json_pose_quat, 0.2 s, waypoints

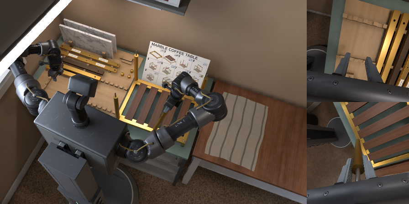R 453 -250 338, -17 17 -97, 98 -10 -19, 25. L 413 500 189, -2 17 -99, 100 10 0, 38. Base. Camera -343 -457 1849, 46 17 -87, 44 -90 5
{"right": {"position": [0.453, -0.250, 0.338], "rotation": [0.123, -0.743, -0.658, 0.007], "gripper": 0.025}, "left": {"position": [0.413, 0.500, 0.189], "rotation": [0.063, -0.669, -0.738, -0.058], "gripper": 0.038}, "base": [0.000, 0.000, 0.000]}

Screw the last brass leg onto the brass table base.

{"right": {"position": [0.445, -0.305, 0.347], "rotation": [0.080, -0.678, -0.731, 0.008], "gripper": 0.000}}
